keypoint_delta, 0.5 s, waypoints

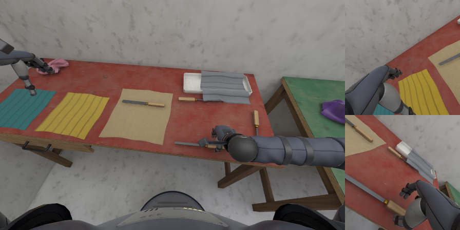R 186 556 253, 0 100 0, 11 0 99, 50, tips 15 14 124, 23 79 126, 6 79 125, -10 40 66, -21 39 59. L -463 329 387, 0 100 0, 2 0 -100, 96, tips 15 12 123, 21 -106 124, 4 -106 125, -13 -107 122, -28 -104 102. Base. Head 0 54. Camera 1407, 0 81 58, 100 0 0

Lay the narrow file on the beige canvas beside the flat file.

R500533501499500495500500504t500500500i500500500m500500500r500500500l500500500 L500500500 B500500500 E499500
